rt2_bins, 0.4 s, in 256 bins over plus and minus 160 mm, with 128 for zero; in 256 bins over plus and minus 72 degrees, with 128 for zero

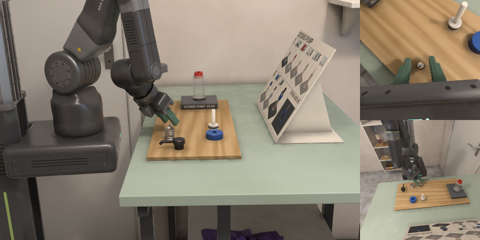R 327 28 49, 49 43 -76, 65 -76 0, 34. Camera 279 -1280 475, 6 95 -31, 100 -7 -3

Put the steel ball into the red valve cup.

0 129 129 123 128 128 128 175
